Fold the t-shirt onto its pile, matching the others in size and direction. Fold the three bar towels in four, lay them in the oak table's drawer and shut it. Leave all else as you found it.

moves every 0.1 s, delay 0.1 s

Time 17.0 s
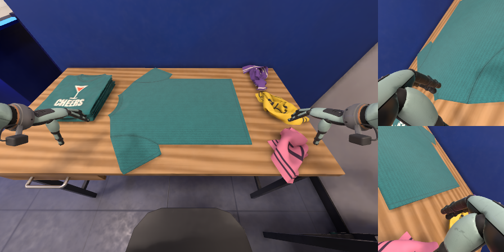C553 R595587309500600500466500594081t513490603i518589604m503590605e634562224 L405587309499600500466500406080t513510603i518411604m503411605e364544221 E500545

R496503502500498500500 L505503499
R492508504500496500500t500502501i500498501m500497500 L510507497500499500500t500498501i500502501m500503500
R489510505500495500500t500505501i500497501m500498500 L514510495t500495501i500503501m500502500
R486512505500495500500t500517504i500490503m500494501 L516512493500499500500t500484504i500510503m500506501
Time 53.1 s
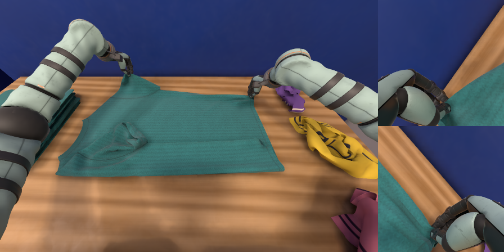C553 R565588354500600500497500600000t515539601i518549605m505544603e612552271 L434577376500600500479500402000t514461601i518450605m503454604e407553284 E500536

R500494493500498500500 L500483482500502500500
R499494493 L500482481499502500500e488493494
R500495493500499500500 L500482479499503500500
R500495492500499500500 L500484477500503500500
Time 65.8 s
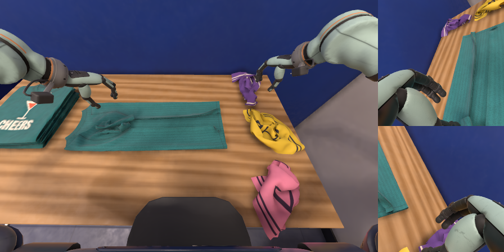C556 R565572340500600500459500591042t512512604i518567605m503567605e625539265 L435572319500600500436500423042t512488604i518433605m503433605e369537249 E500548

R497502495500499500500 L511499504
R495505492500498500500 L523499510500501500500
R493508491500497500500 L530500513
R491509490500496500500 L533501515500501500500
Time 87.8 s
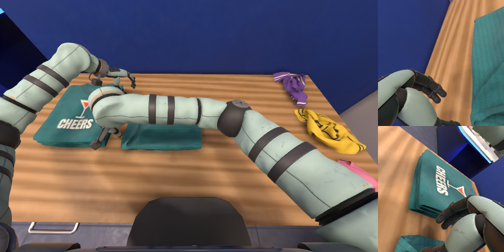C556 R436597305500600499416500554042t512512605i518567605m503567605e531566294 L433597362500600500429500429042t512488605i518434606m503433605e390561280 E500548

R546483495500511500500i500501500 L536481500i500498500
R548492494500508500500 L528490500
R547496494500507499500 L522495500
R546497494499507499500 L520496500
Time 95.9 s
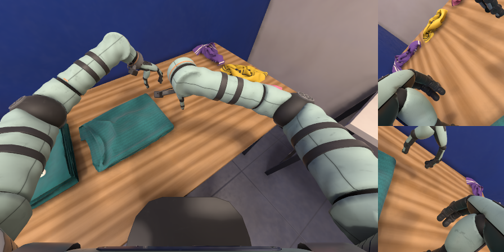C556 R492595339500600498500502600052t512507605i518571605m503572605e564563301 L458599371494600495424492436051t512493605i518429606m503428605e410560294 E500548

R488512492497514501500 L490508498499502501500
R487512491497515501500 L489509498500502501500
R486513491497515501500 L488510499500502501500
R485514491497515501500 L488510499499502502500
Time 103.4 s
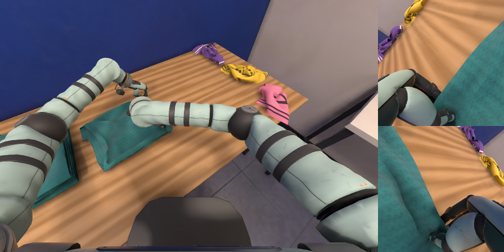C557 R474618326495599491551510585001t515535603i518549605m500547604e538569296 L441619368492599494420490441002t513472604i517458604m503458606e405570288 E500548

R500481497505492497500 L499480497503498496500
R500481497505492497500i498472485 L500481497503499496500
R500483497504493498500 L500484498503499496500t506459476
R500486498504494498500 L500486498503499496500
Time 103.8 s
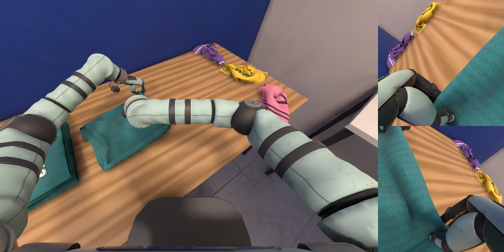C556 R474611326499600498541502591000t515534603i518548606m501547604e539565298 L440611368498600499421498439002t513472604i517458604m503458606e400568286 E500548

R501491499t504534478i498472484m504487494 L500490498i498525485
R501496498
R501498498500499500500m502487493 Lt506459475
L501498499i498526484
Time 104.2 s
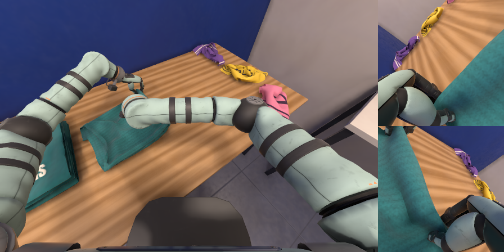C556 R474609326500600500538500592001t517534603i518548606m508547605e539564298 L440609367500600500421500439002t513472604i517458605m503458606e399568285 E500548

hold
hold
R501494498501499500500 L501494499501500499500t506458475
R501488498502497500500 L501488498502499498500m502518490
R501484498503496499500 L500484498502499498500
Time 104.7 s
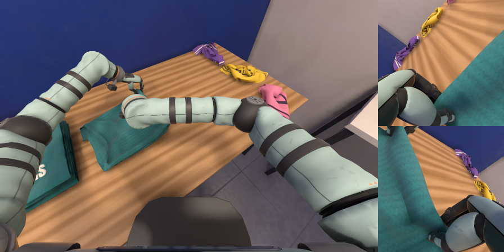C556 R473608326500600501537499593001t516534603i518548606m506547605e540563298 L440608367501600501421501439002t513472604i517458605m503458606e398568285 E500548

R500482498504496499500 L499482498502499497500m502518489
R500481498504495499500e502483504 L500481498502499497500i497526484
R501480498504494499500e503480505 L500480498503499497500
R501478498504494499500e503485504 L500478498503498496500
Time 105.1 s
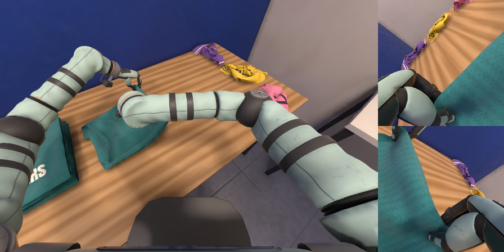C556 R473601326502600507529493595001t516534603i518548606m506547605e541556300 L440601367505600504422507438002t513473605i518458605m503458607e395566283 E500548

R501477498504494498500 L501477498503498496500t506457474e494492498
R501476498505494498500e503484503 L500475499503499496500
R501475497505493499500e504477503 L500475498503499496500
R501474497505493499500e504478503 L500474498504498496500
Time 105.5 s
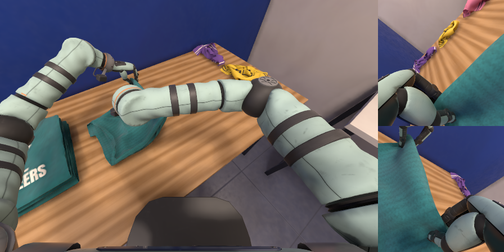C556 R473591325503599514520485597001t517535603i518548606m506547605e542548302 L440591367511599509424514436002t513473605i518459605m503458607e392562282 E500548

R502472498506495499500 L501472498504498495500
R502472499506495499500 L501472498504497495500
R503471499506495499500 L501471498505497495500
R504471499507495500500 L501471498505497495500
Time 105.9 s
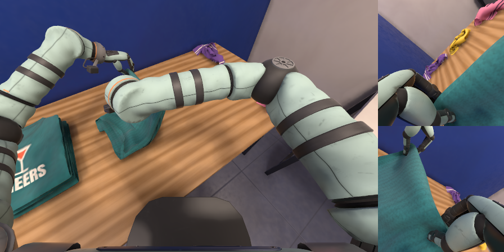C556 R473579326503597523511477597000t517535603i518548606m506547605e544539302 L440579367517597516428524435002t513473605i518459605m503458607e389559280 E500548

R505470500507495500500 L501470498505498495500
R505470500507495499500 L502469498505498495500
R506471500507495499500e510494501 L502470497504497495500
R507470500507495500500 L502470497505497495500
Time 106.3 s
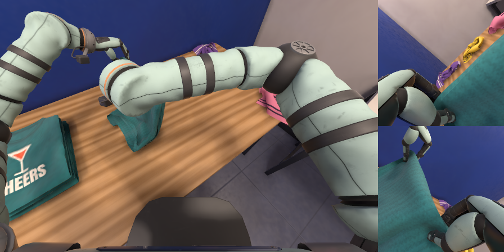C556 R475566326501594534503466594000t517535603i518548606m506547605e548534303 L440566367524594524433534434002t513473605i518459605m503458607e387556278 E500548

R508470501508496500500 L502470497506496495500
R509471502508497500500 L503470497506496495500
R511471503508498500500 L503471497506497494500
R513471504508498500500 L504471496506496494500
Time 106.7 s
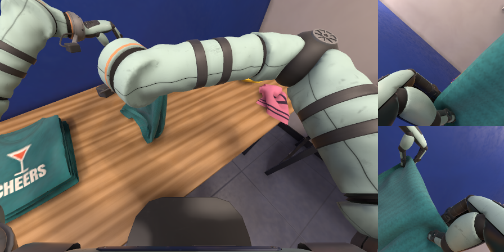C556 R478554328499590544498456590000t517535603i518548606m506547605e553529303 L441554366529590533440544434002t513473605i518459605m503458607e385553277 E500548

R515472505507498500500 L505472496505496495500
R516473506508497500500 L506474496505496496500
R517476507508497501500 L507475495506496495500
R519478508507497501500 L508477495506495496500
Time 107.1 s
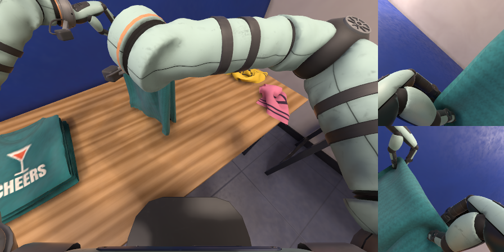C556 R484542332497584554494446584000t517535603i518548606m506547605e561526302 L443542365534584542447554434001t513472605i518458605m503458607e383551276 E500548

R521478510506497500500 L509479495505494497500
R523480514505497501500e524511499 L512480495505493497500
R525482516505497501500e526512498 L513481494505492497500i496527483
R525484516506497501500e527508496 L513483494504493497500t506457474m502518489
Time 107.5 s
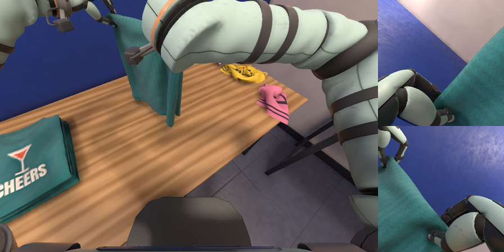C556 R493533338493579561491439579000t517535603i518548606m506547605e573529302 L447533364533579552457562434001t513473605i518458605m503459607e383548276 E500548

R524486515506497501500 L513486493504493497500
R521487513505497501500 L512488493504493498500
R519489512503497501500 L512490493503492499500t506456474
R518492513502496500500 L512492493502492499500
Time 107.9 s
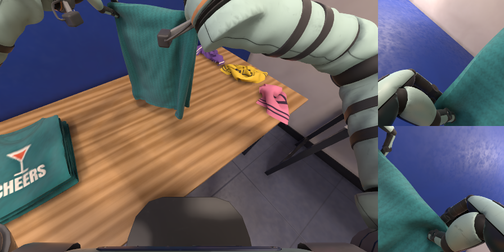C556 R502528345490574566488433573000t517535603i518548606m506547605e583531299 L452528362530574560467567433002t513472605i518458605m503459607e384547277 E500548

R517493514502496500500 L512493494502492499500
R515494513502497501500 L512494495502492500500
R514495513502497501500 L511494495502492500500
R512495512502497501500 L510495495501492500500i496528483
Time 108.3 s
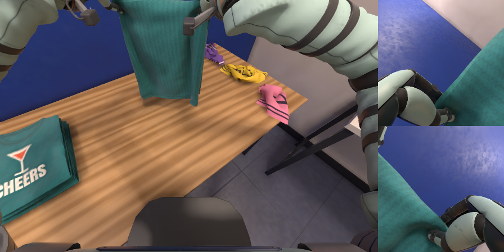C556 R509525351486573567485431571000t517535603i518548606m506547605e590532296 L456525360522572565476569432002t513472605i518458605m503458607e387547281 E500548

R511495511502497501500 L509496495501493500500
R511497511501497500500 L509497495502494499500
R509497510501497500500 L508497495501494499500
R506498506 L506497496501496500500t507456473i496528482
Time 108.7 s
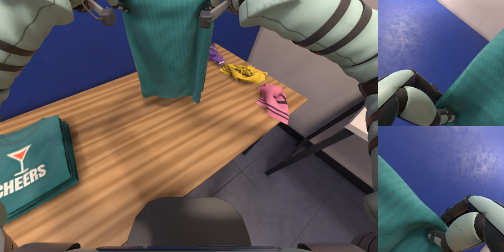C556 R513524357483571568482430569000t517535603i518548606m506547605e595534294 L460525358516571569484571431002t512472605i518458606m503458607e391547284 E500548

hold
hold
R499498498501500500500
R500498498
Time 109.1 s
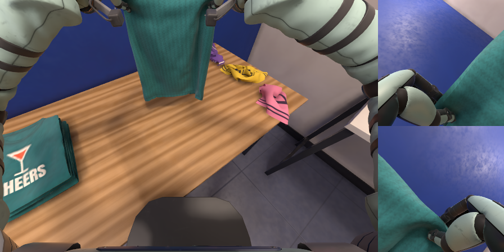C556 R514524358482571568481429568000t517535603i518548606m506547605e595534294 L461524358514570570486571431002t512472605i518458605m503458607e392547285 E500548

hold
hold
hold
hold
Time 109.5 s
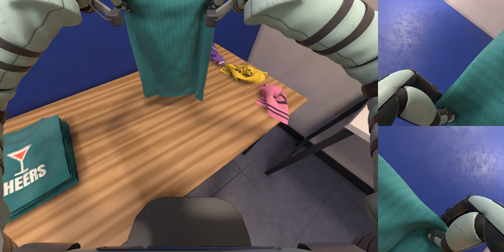C556 R514524358482570569481429568000t517535603i518548606m506547605e595534294 L461524358514570569485571431001t513472605i518458606m503458607e392547285 E500548

hold
hold
hold
hold
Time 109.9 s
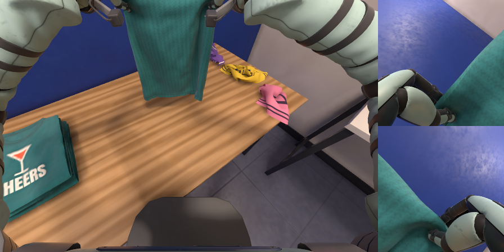C556 R514524358482570569481429568000t517535603i518548606m506547605e595534294 L461524358514570569486571431001t513472605i518458605m503458607e392547285 E500548

hold
hold
hold
hold
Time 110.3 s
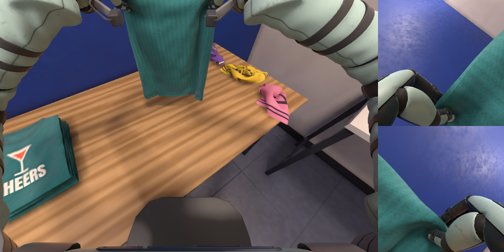C556 R514524358482570569481429568000t517535603i518548606m506547605e595534294 L461524358514570569486571431001t513472605i518458605m503458607e392547285 E500548

hold
hold
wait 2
R501496498500498500500 L500496499
R501493498501496501500 L500493498
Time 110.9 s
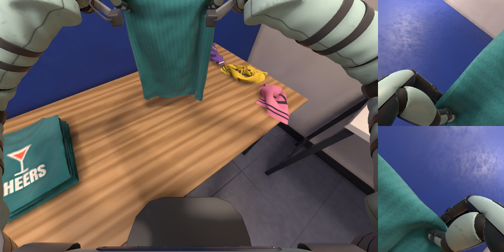C556 R514524358482571568481429568000t517535603i518548606m506547605e596534294 L461524358514570569486571431001t513472605i518458605m503458607e392547285 E500548

R502491499501494501500 L500491498501500500500
R503491499501493500500 L499490498502500500500
R502490499501493500500 L499490498502500499500
R502490498501494501500 L499490498
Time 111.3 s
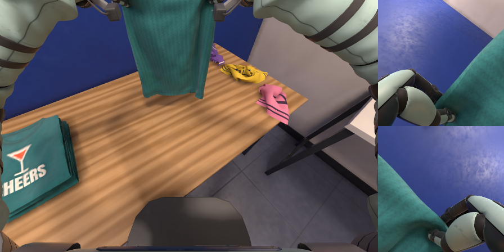C556 R515521358475570567475428565000t517535603i518548606m506547605e598533292 L460521358515569570486572432001t513472605i518458606m503458607e392545285 E500548

R502491498502494501500 L499491499501500500500
R502492499502495501500 L499493499502500500500
L500495498
R501497498
